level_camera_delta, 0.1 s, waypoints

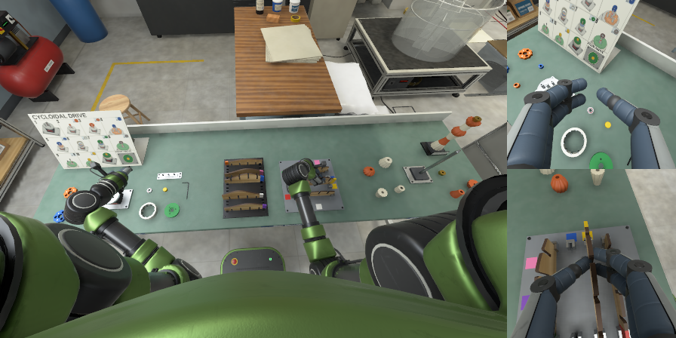R 313 801 374, 70 71 -4, 0 -6 -100, 0, tips 0 -8 145, 12 9 146, -12 9 146. L -530 665 330, -47 64 60, 78 0 62, 13, tips 0 15 145, 12 -14 146, -12 -14 146. Base. Camera 921, 0 88 47, 100 0 0

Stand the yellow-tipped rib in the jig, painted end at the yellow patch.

R496514500499501499500t500521488i500482491m500481490 L500500501500500499501t500500500i500500500m500500500 B500501500
